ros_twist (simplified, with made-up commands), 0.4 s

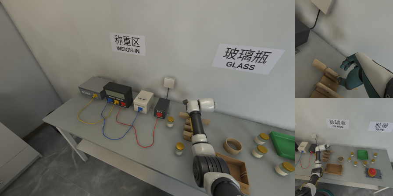R 673 -284 91, 7 -4 -100, 96 -28 8, 27, tips 15 26 124, 24 68 126, 7 68 125, -10 40 66, -22 39 60. Base. Camera 89 3 705, 76 6 -65, 7 -100 0

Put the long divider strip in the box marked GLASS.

twist: {linear: {x: 0.000, y: -0.005, z: -0.070}, angular: {x: 0.00, y: 0.00, z: 0.00}}
gripper: {position: 0.012}
thumb: {thumb_x: 0.000, thumb_y: 0.019, thumb_z: 0.000}
index: {index_x: 0.002, index_y: -0.027, index_z: 0.001}
middle: {middle_x: -0.002, middle_y: -0.021, middle_z: 0.000}
ring: {ring_x: 0.000, ring_y: 0.000, ring_z: 0.000}
little: {little_x: 0.000, little_y: 0.000, little_z: 0.000}
cmd_vel: {linear: {x: 0.000, y: 0.000}, angular: {z: 0.000}}
